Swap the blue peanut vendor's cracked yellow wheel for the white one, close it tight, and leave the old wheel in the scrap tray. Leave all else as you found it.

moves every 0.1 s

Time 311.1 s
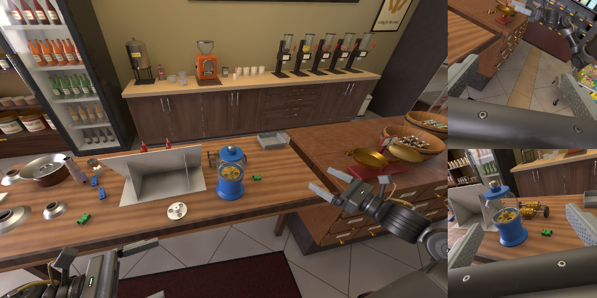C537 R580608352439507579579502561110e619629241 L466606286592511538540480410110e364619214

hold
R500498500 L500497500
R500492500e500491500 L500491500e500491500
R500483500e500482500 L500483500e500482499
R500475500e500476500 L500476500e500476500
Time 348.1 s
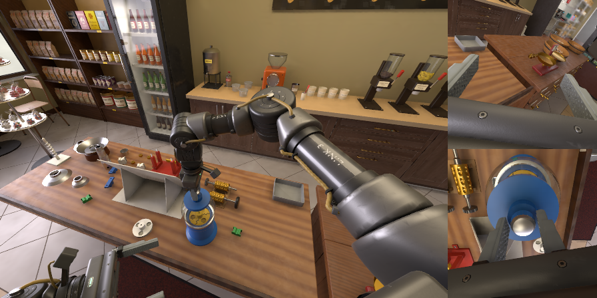C537 R473638357500600500478500402037e528547342 L466606286592511538540480410110e349591226

R500500499500557500500e500500500
R501500500500557500500e500500500
R500500500500554500475
R500500500500536500500
R501501500500512500500
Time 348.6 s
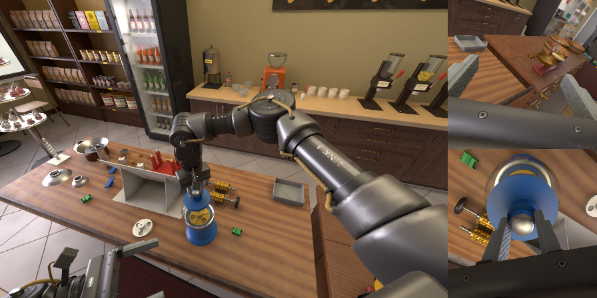C537 R473638357500600500412500452032e528548343 L466606286592511538540480410110e349591226

R501500500500481500500e499494499
R501500500500458500500
R501500500500446500500
R501500500500443500500e497485497
R501500500500442500500
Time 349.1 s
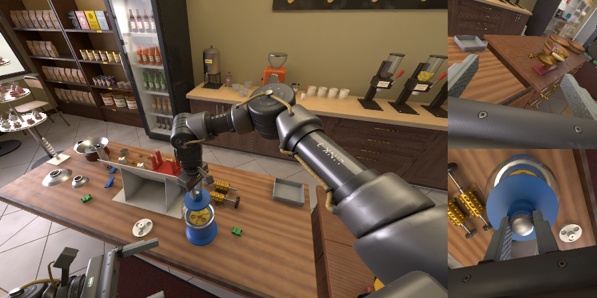C537 R473638357500600500456500410029e527544342 L466606286592511538540480410110e349591226

R501500500500443500500
R501500500500443500500e494485495
R501500500500442500500
R501500500500443500500
R501500500500443500500e498495498
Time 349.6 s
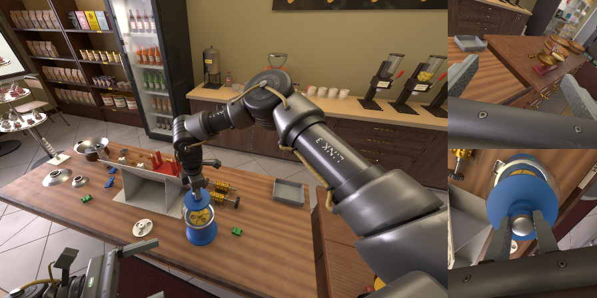C537 R473638357500600500543500410029e525537340 L466606286592511538540480410110e349591226

R501500500500442500500e499501500
R501500500500444500500e500503501
R501500500500443500500
R501500500500443500500e499501500
R501500500500442500500e501503501
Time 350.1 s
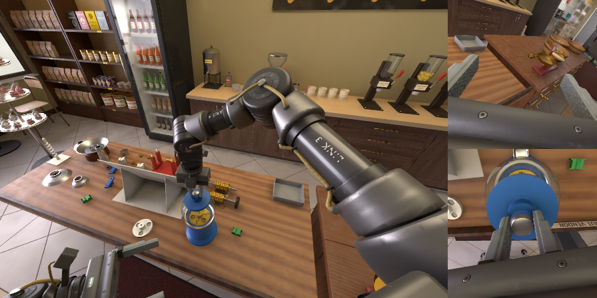C537 R473638357500600500600500496029e525536339 L466606286592511538540480410110e349591226

R501500500500442500500
R501500500500442500500e498499499
R501500500500442500500e499501500
R501500500500442500500e499501500
R501500500500443500500e500500500
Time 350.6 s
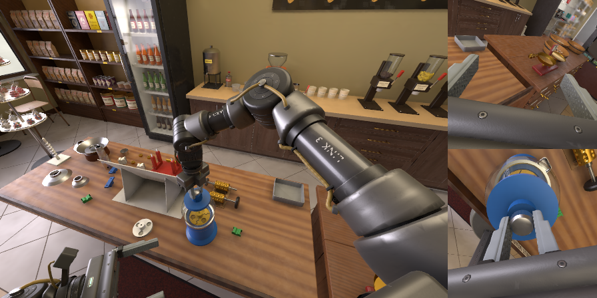C537 R473638357500600500557500582029e524536339 L466606286592511538540480410110e349591226

R501500500500443500500e500500500
R501500500500442500500e500500500
R501500500500442500500e500500500
R501500500500443500500e500500500
R501500500500443500500e500500500
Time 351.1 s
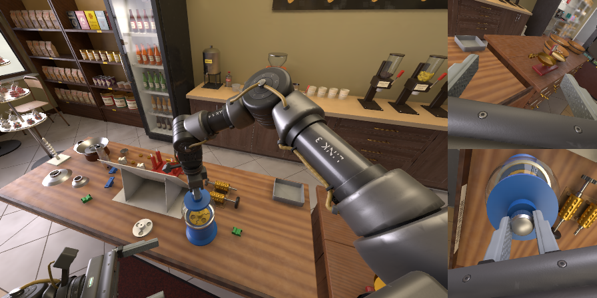C537 R473638357500600500462500593029e524536339 L466606286592511538540480410110e349591226

R501500500500443500500e500500500
R501500500500443500500e499498499
R501500500500446500510
R501500500500463500508
R501500500500484500500
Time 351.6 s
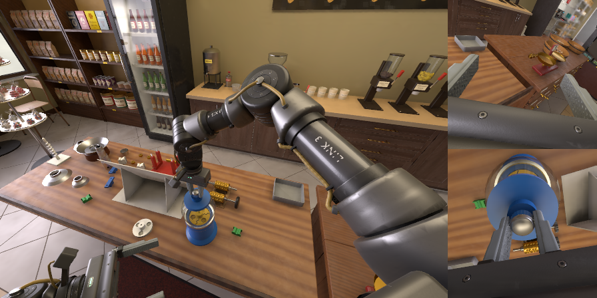C537 R473638357500600500404500529036e523534338 L466606286592511538540480410110e349591226

R500499500
hold
R499500500500500500500
hold
R500500500
